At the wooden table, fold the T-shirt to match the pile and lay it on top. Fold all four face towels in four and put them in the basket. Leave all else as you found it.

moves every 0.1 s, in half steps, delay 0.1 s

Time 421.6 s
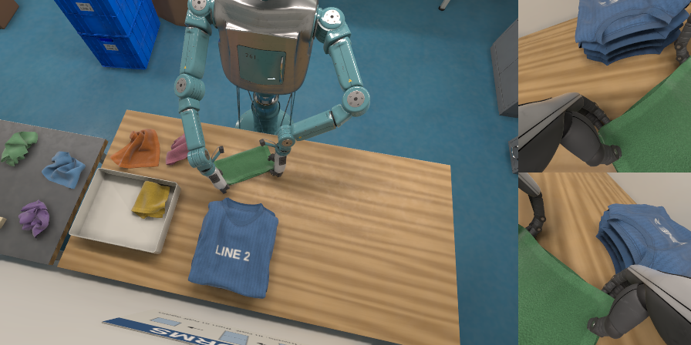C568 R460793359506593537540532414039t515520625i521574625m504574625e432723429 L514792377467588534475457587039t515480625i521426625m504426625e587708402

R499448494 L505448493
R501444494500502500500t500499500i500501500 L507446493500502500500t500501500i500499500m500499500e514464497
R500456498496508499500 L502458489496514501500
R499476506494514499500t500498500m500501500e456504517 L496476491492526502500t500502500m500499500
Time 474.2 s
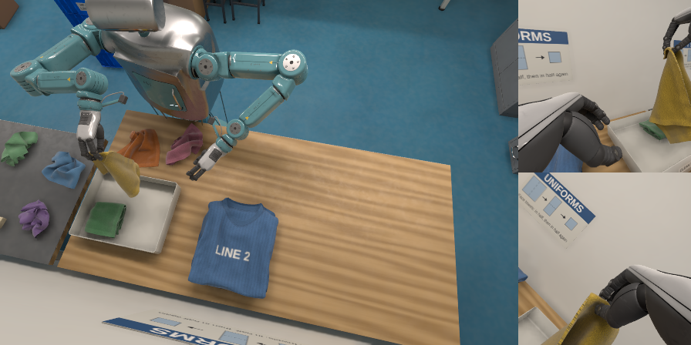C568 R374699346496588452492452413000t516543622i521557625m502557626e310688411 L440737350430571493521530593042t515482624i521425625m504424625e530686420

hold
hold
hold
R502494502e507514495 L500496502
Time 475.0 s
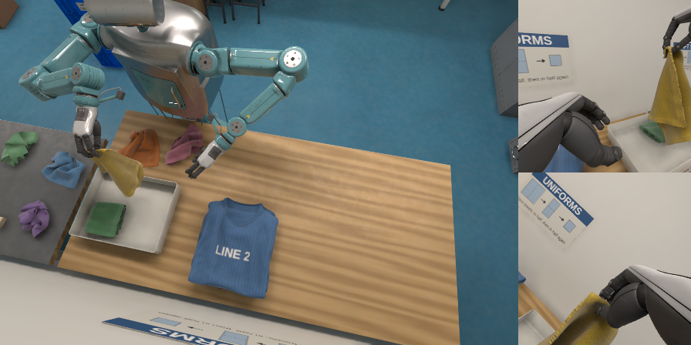C568 R375693346496588452492452413000t516543622i521557625m502557626e314693410 L440731350430571493521530593042t515482624i521425625m504424625e530683421

R500466498e539528500 L498464498e504472497
R499484496e540538498 L498480498e502486498
R499498496500500500500e530534496 L500496498
Re514518497
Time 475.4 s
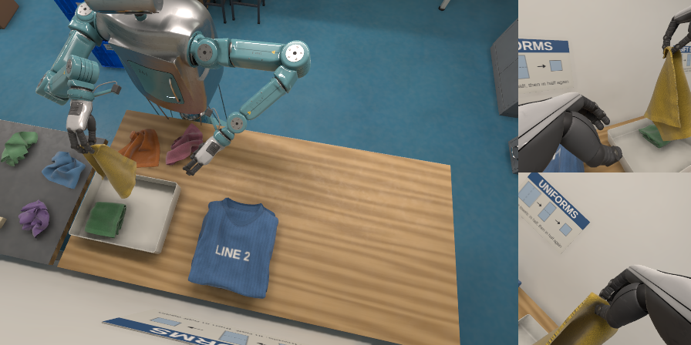C568 R375687346496588452491452413000t516543622i521557625m502557626e322699410 L440725350430571494521530593042t515482624i521425625m504424625e531677421

hold
hold
hold
hold
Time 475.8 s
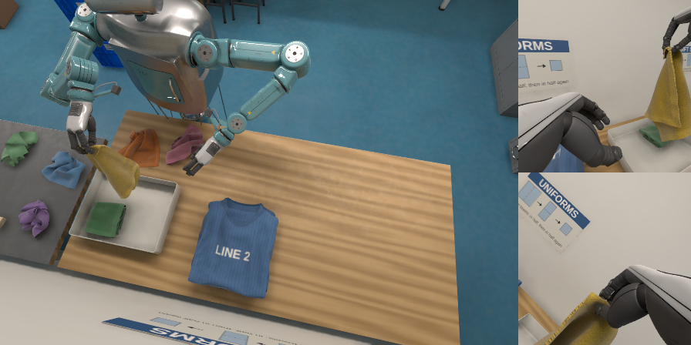C568 R375687346496588452491452413000t516543622i521557625m502557626e324701409 L440726350430571493521530593042t515482624i521425625m504424625e531678421

hold
hold
hold
hold
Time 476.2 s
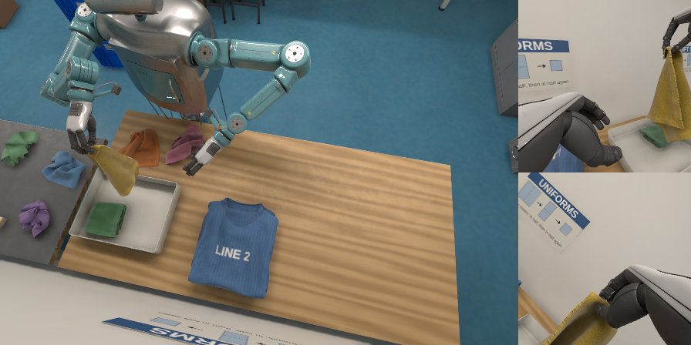C568 R375687346496588452491452413000t516543622i521557625m502557626e324701409 L440726350430571493521530593042t515482624i521425625m504424625e531678421

hold
hold
hold
hold
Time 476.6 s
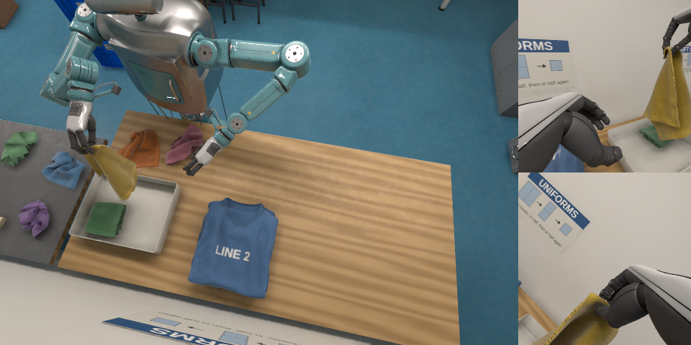C568 R375687346496588452491452413000t516543622i521557625m502557626e324701409 L440726350430571493521530593042t515482624i521425625m504424625e531678421

hold
hold
B499502501
B496508502
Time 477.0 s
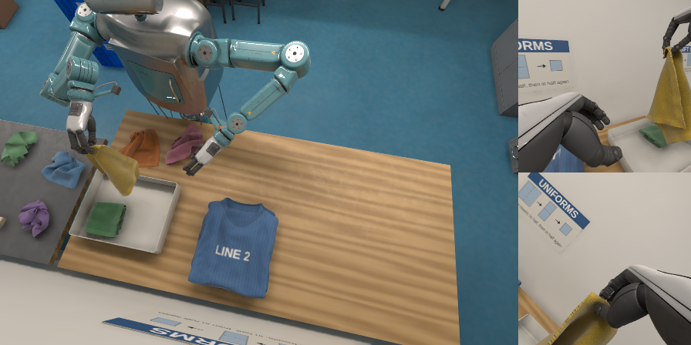C568 R375687345496588452491452413000t516543622i521557625m502557626e324701409 L440726350430571493521530593042t515482624i521425625m504424625e531678421

B491517504
B486526506
B481534509
B478540511
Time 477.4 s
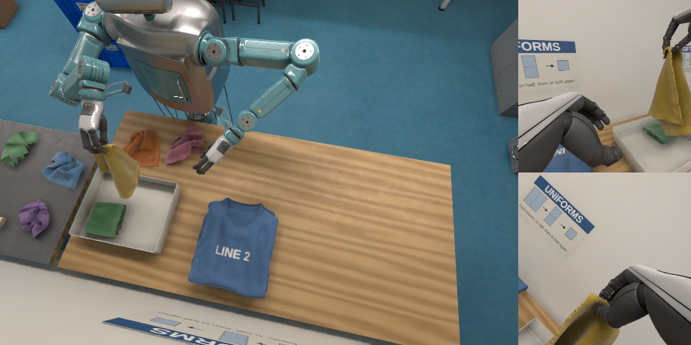C568 R386687346497588452493452413000t516543622i521557625m502557626e332701410 L451726352430571492520530593042t515482624i521425625m504424625e539678423

B475546512
B472551513
B469555514
B468558515
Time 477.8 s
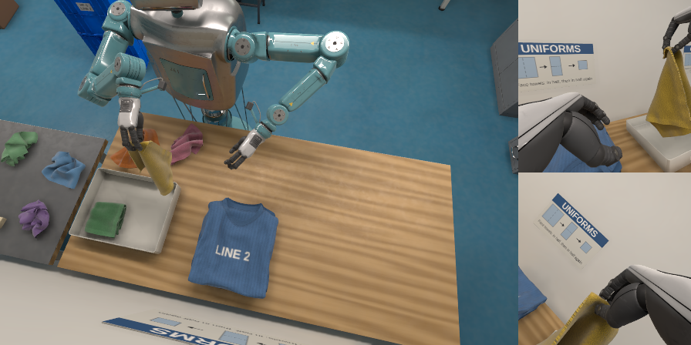C568 R414687349498588452496452413000t516543622i521557625m502557626e357701410 L479726357430571490516530594042t515482624i521425625m504424625e563678431

B468559515
B468559515
B468558515
B469555514
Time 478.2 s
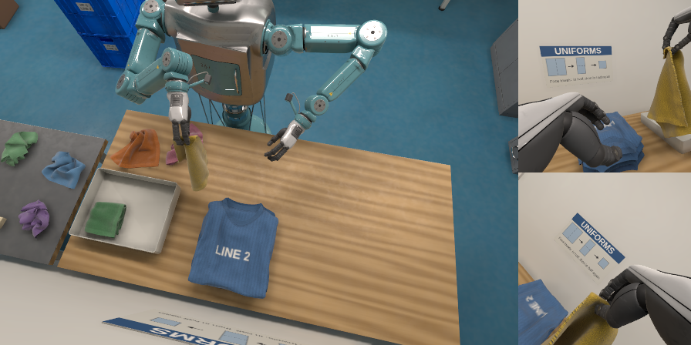C568 R450687354501588452500452412000t516543622i521557625m502557626e389701412 L514726365431571487512530595042t515482624i521425625m504424625e594678443

B471552513
B474547512
B478541511
B482534509
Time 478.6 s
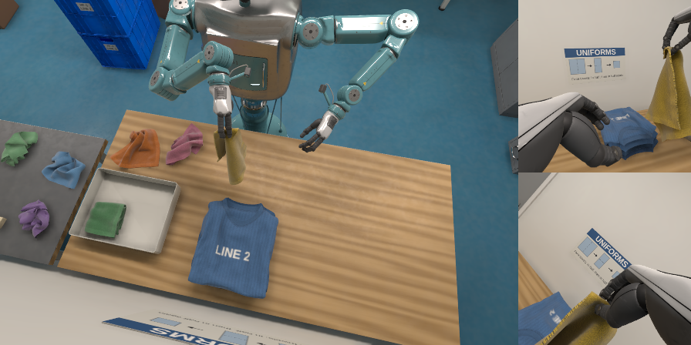C568 R480687360502587452504452413000t516543622i521557625m502557626e417701416 L544726373431571484508530595042t515482624i521425625m504424625e621678455

B486526507
B490518504
B495509502
hold
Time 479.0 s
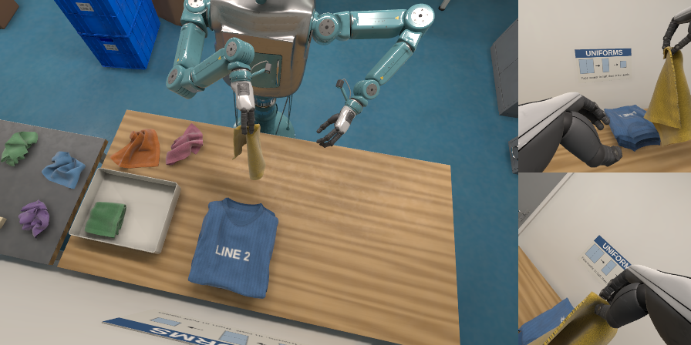C568 R494687363503587452505452413000t516543622i521557625m502557626e432701418 L557726378431571482506530595042t515482624i521425625m504424625e635678461

hold
hold
hold
hold
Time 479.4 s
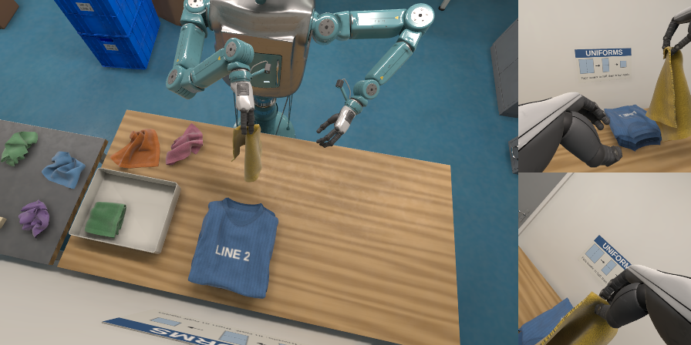C568 R493687363503588452505452413000t516543622i521557625m502557626e433701418 L557726377432571483507530595042t515482624i521425625m504424625e636678461

hold
hold
hold
hold
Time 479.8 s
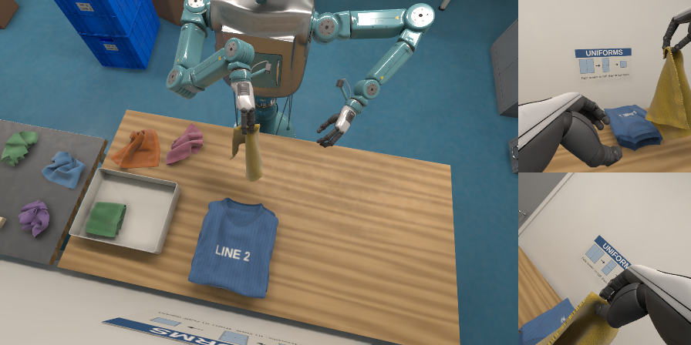C568 R493687363503588452505452413000t516543622i521557625m502557626e433701418 L557726377432571483506530595042t515482624i521425625m504424625e636678461

hold
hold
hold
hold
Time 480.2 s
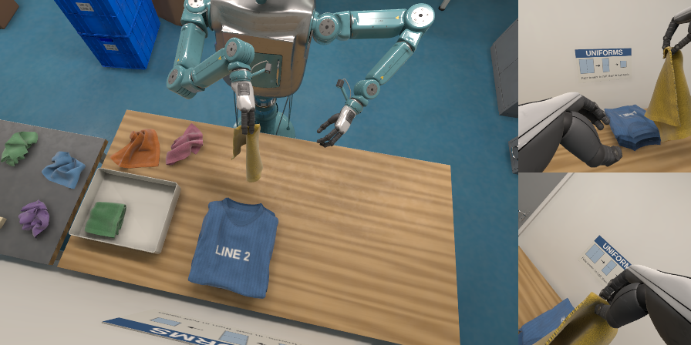C568 R493687363503588452505452413000t516543622i521557625m502557626e433701418 L557726377432571483506530595042t515482624i521425625m504424625e636678461

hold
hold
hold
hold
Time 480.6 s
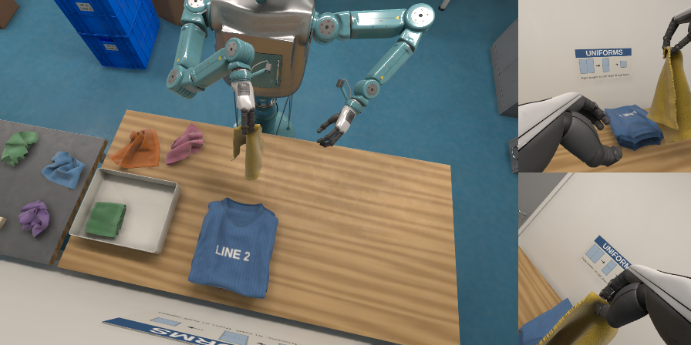C568 R493687363503588452505452413000t516543622i521557625m502557626e433701418 L557726377432571483506530595042t515482624i521425625m504424625e636678461

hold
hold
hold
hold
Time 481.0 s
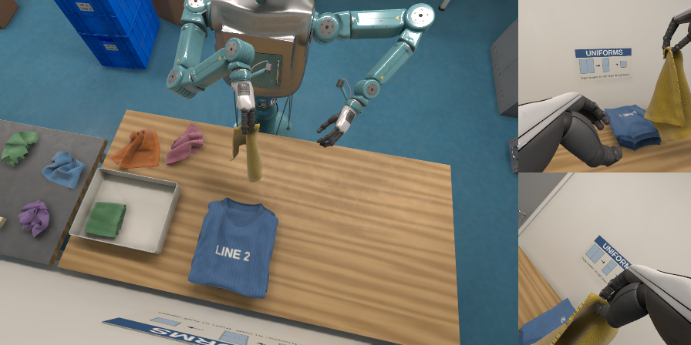C568 R493687363503588452505452413000t516543622i521557625m502557626e433701418 L557726377432571483506530595042t515482624i521425625m504424625e636678461

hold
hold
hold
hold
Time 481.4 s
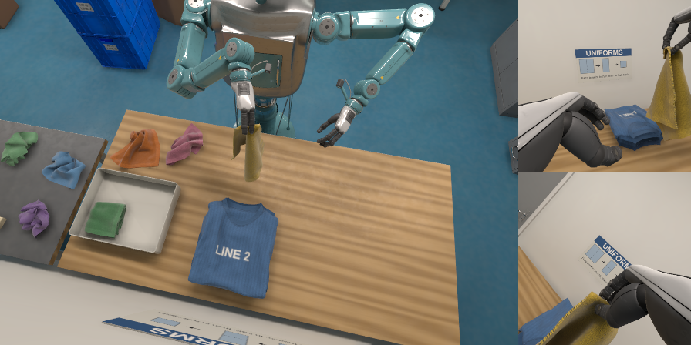C568 R493687363503588452505452413000t516543622i521557625m502557626e433701418 L557726377432571483506530595042t515482624i521425625m504424625e636678461

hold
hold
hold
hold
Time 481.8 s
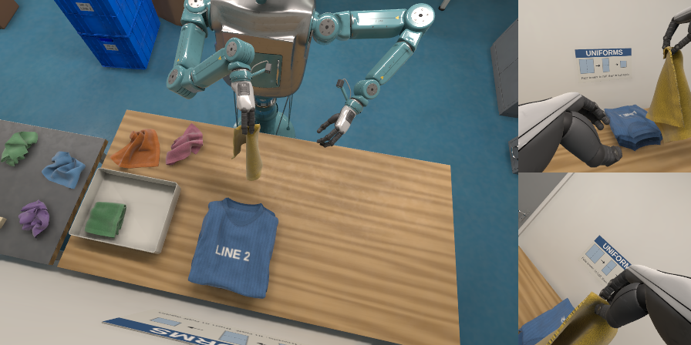C568 R493687363503588452505452413000t516543622i521557625m502557626e433701418 L557726377432571483506530595042t515482624i521425625m504424625e636678461

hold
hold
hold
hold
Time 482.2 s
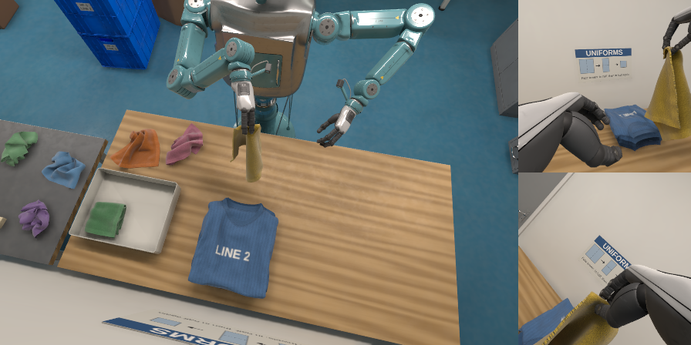C568 R493687363503587452505452413000t516543622i521557625m502557626e433701418 L557726377432571483506530595042t515482624i521425625m504424625e636678461

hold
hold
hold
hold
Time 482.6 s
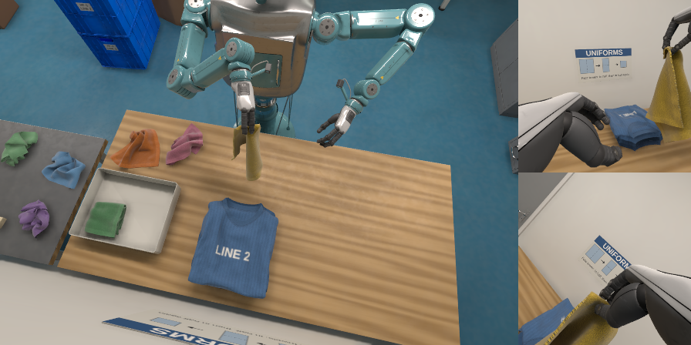C568 R493687363503587452505452413000t516543622i521557625m502557626e433701418 L557726377432571483506530595042t515482624i521425625m504424625e636678461

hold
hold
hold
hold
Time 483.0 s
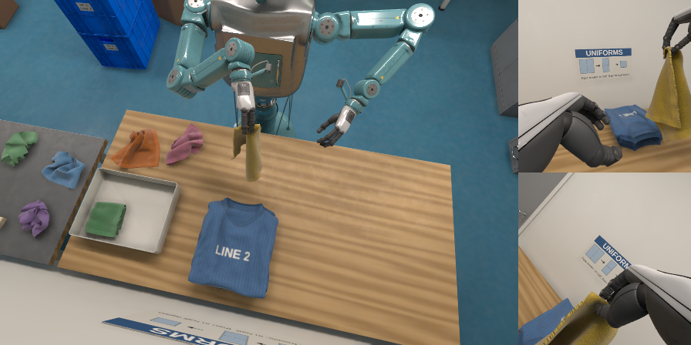C568 R493687363503587452505452413000t516543622i521557625m502557626e433701418 L557726377432571483506530595042t515482624i521425625m504424625e636678461

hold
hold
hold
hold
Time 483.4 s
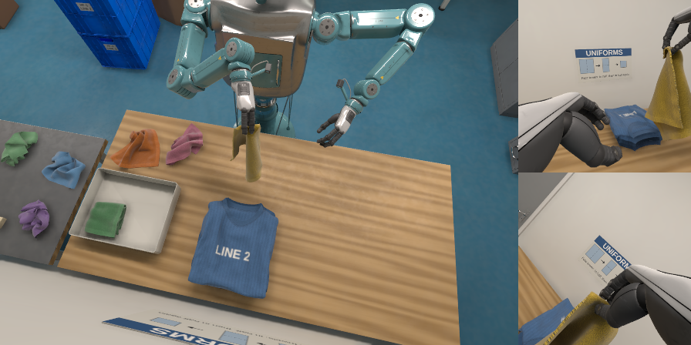C568 R493687363503587452505452413000t516543622i521557625m502557626e433701418 L557726377432571483506530595042t515482624i521425625m504424625e636678461

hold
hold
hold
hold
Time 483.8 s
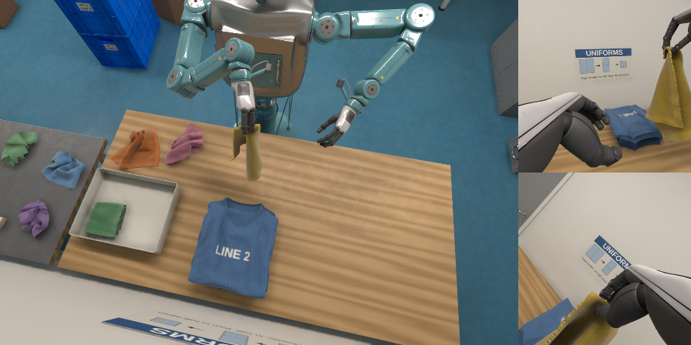C568 R493687363503587452505452413000t516543622i521557625m502557626e433701418 L557726377432571483506530595042t515482624i521425625m504424625e636678461

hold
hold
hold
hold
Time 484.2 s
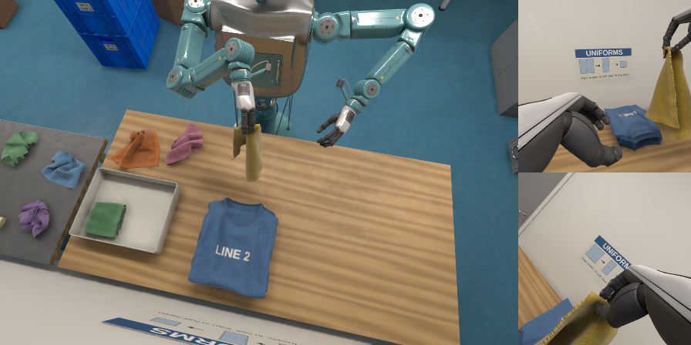C568 R493687363503587452505452413000t516543622i521557625m502557626e433701418 L557726377432571483506530595042t515482624i521425625m504424625e636678461

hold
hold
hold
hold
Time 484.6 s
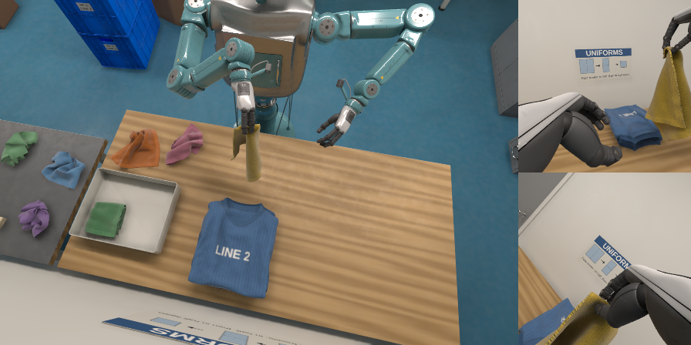C568 R493687363503587452505452413000t516543622i521557625m502557626e433701418 L557726377432571483506530595042t515482624i521425625m504424625e636678461

R498502498500504500500 L494504499501496504500
R495504497500510500500e498486498 L487510498502494508500
R495506495500516500500e493474497 L479514496502492512500
R493508495500520500500e495470497 L471518496503488516500
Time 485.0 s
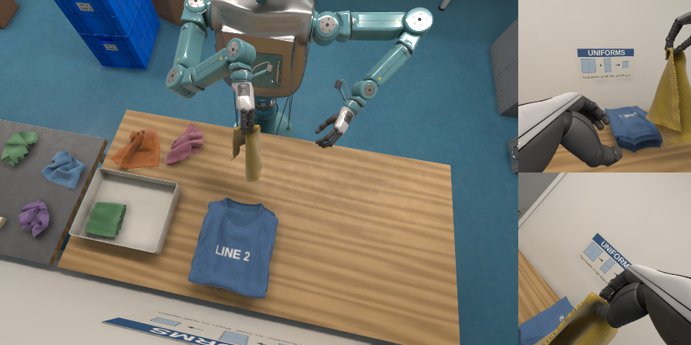C568 R493688362501587452501452413000t516543622i521557625m502557626e433700418 L555727377430568481502529596042t515482624i521425625m504424625e636681461

R491508494500520500500e495470497 L466520494503486518500
R491508494500522500500e500468498 L468520494503486518500
R491510494500522500500e504468497 L469520496503486518500
R493510493500522500500e506468499 L469518496503488518500
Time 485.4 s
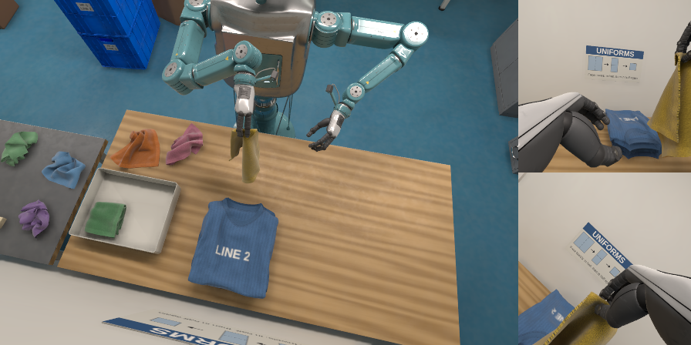C568 R490689361494587452487451414000t516543622i521556625m502557626e432694417 L548731376424560475490526596042t515482624i521425625m504424625e636691457

R491510494500522500500e506470499 L469520496503488518500
R491506494500522500500e510468500 L468520494503486518500
R491510494500520500500e508470500 L469522496503486518500
R491508494500520500500e512470500 L469520496502486518500
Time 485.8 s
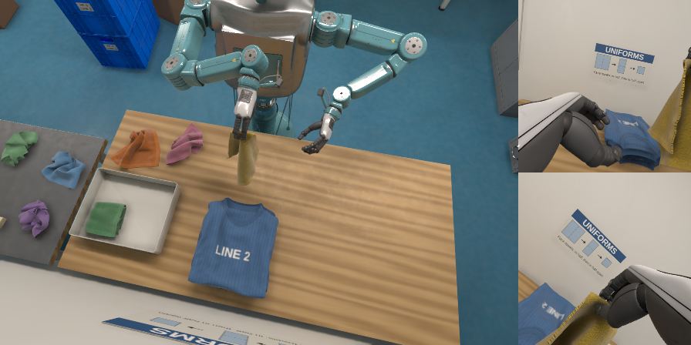C568 R488691359486587453473451417000t516543622i521556625m502557626e434687417 L541734374419550469477522595042t515482624i521425625m504424625e634693447

R491508494500520500500e514474499 L471518496501488516500e480522451
R493506493502518500500e514476499 L473516495503490514500e481534465
R493506493500518500500e515478501 L473516497503490514500e483548477
R493508493500520500500e516476501 L471518498503488518500e480558480
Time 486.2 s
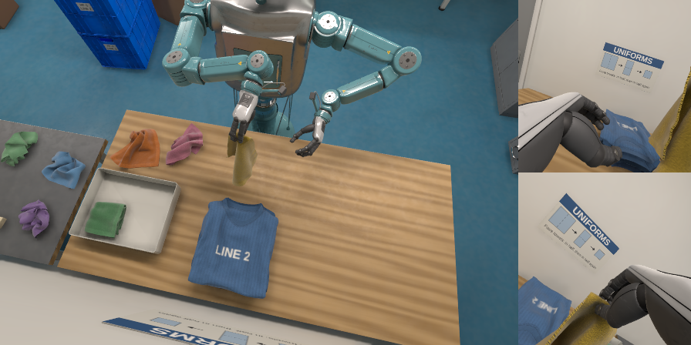C568 R486693358480588456462452421000t516543622i521556625m502557626e436682417 L535738373417541463467517593042t515482624i521425625m504424625e630697437

R491510494500520502500e519476502 L469520496503486518500e476568482
R491510494500522502500e521476502 L468522494503486518500e473572485
R491508494500522500500e523476504 L468522494503486518500e469574490
R491508494500522500500e523478504 L467520496503486518500e466572492
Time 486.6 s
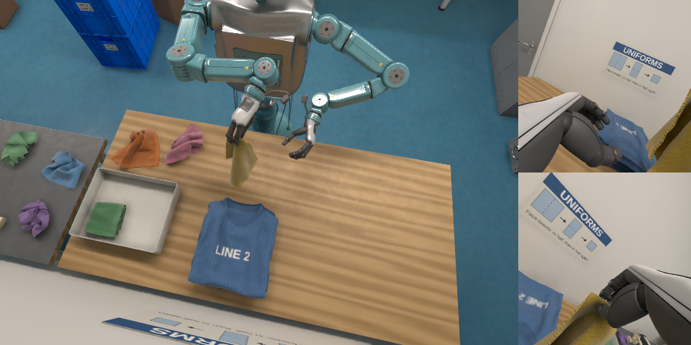C568 R484695357473587460451451428000t515543622i521556625m502557626e440677417 L528742372416531456456510589042t515482624i521425625m504424625e625711433

R490508492500520500500e523480504 L467518498503488518500e463570499
R493508493500518500500e523482504 L471518498503488516500e466562503
R493506495500516500500e519486504 L477514496502490512500e470552504
R495502497500512500500 L483510497502492508500e476538503
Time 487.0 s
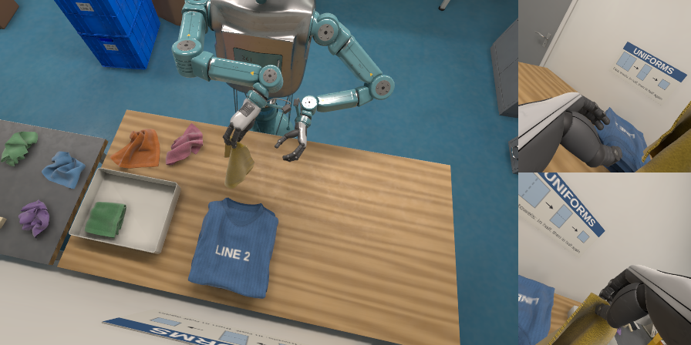C568 R482697355467587464441451436000t515543622i521556625m502557626e445672418 L522745371417522449448502585042t515482624i521425625m504424625e618725432

R497502496500506500500 L490508500501496506500e486524503
hold
hold
hold
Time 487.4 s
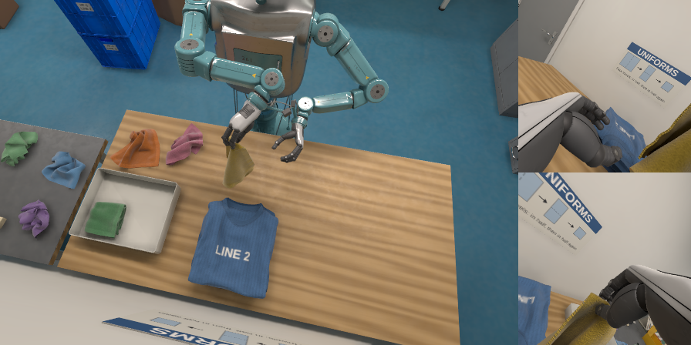C568 R481697355466587466438451438000t515543622i521556625m502558626e447672418 L520746371418520446445500584042t515482624i521425625m504424625e615731433

L500500500
hold
R498502500 L498500498
hold
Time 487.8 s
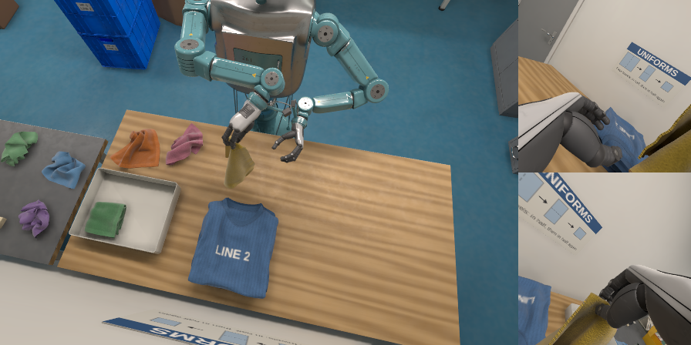C568 R481697355466587465438451438000t515543622i521556625m502558626e447672418 L520746370418520447446500584042t515482624i521425625m504424625e615731433

R498500500
L498500500
hold
hold
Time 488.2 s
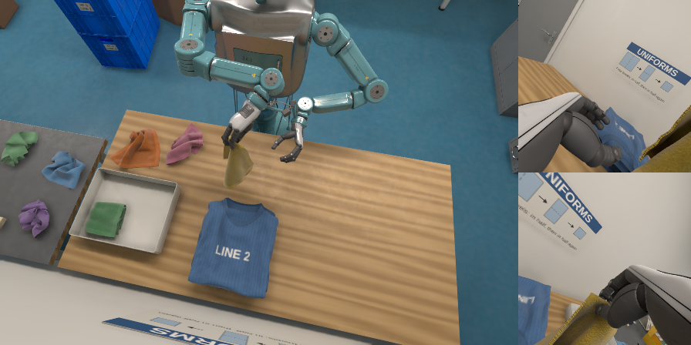C568 R481698355466587465438451438000t515543622i521556625m502558626e447672418 L520746370418520447446500584042t515482624i521425625m504424625e614731433

hold
hold
hold
hold
